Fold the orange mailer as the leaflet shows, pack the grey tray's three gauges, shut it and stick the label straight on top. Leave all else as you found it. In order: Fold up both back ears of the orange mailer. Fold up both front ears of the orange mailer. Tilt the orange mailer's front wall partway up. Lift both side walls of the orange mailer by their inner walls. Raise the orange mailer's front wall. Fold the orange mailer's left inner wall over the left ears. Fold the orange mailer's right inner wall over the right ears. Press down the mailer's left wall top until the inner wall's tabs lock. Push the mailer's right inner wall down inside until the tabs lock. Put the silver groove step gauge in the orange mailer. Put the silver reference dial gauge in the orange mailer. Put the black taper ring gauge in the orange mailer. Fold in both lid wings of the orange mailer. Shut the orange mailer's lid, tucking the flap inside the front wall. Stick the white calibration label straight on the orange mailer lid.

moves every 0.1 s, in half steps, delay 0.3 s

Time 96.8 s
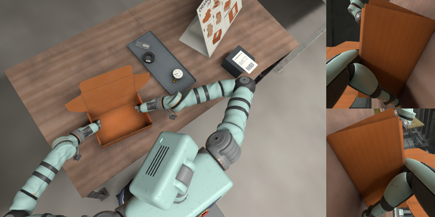C569 R507786361457582538413473460035t508492603i517541603m505538601e615736368 L459785338498580560414529459034t511504605i518453604m505461599e411740239

Rm498503498
R501526508m499504498 Lm503512490
Rm500503497 Lm502512490
Rm502499496 Lm501512489
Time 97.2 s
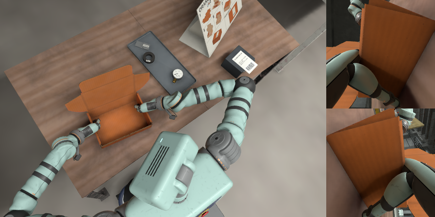C569 R507786361457582538413473460036t508492603i517541603m504538601e615736368 L459785338498580560414529459032t511505605i518460602m504461599e411740239

Rm502494495
Ri500501500m501489496 L496498499m500512489
R499514504506498513500m500490499 L502496500505500489500m499512489
R496498501503498520500m500490499 L510496501511498478500m499512490
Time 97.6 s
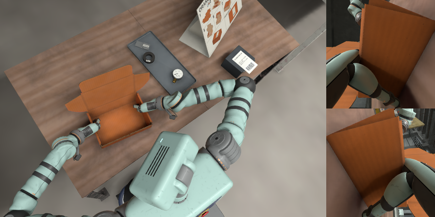C569 R507786361457582538412473460038t508492603i517541603m503544599e615736368 L459785338498580560413529459032t511505605i518460602m504461599e411740239

R496492501503498524500m499491499 L514500500513498476500
R496490499501498522500 L512504500511500480500m501507495
R500492498500500514500m500497498 L506512499507500489500m500500501
Ri500499500m500502497 L502520498m499493507
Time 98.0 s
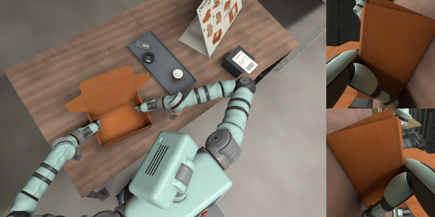C569 R507786361454581537414469460035t508492603i517542603m505537599e616737367 L460785339504578563416537460030t511505605i518460602m504465596e412744237

Rm498509501 L499522496502498502500m497485510
Rm498509500 L497520496501500506500m496483510
R500502502503500495500m498509500 L495510497500502512500m496484506
R503502504505500491500m500504498 L493498495500502516500i499501500m501498500e487462510
